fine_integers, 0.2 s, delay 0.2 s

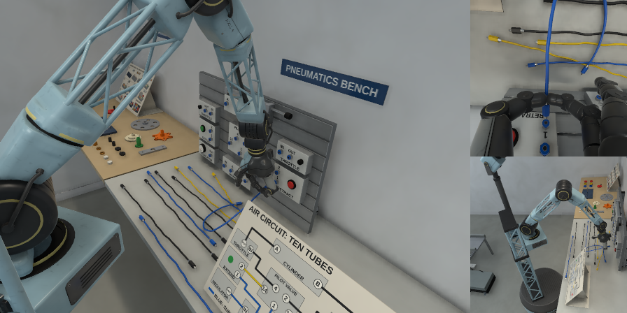R 660 -320 151, 19 -12 -97, 55 84 0, 0, tips 0 -15 158, 30 95 177, 0 6 161, -30 95 176. Base. Camera -202 -471 769, 84 25 -49, 31 -95 5
65991,-32032,15107,8315,28034,-926,0,0,-1461,15842,3034,9455,17668,0,563,16141,-3034,9486,17637,0,0,0

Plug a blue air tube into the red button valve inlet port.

66931,-32591,15207,8311,28034,-929,0,0,252,14686,3034,9520,17625,0,-2211,13950,-3034,9511,17641,-9,0,-2
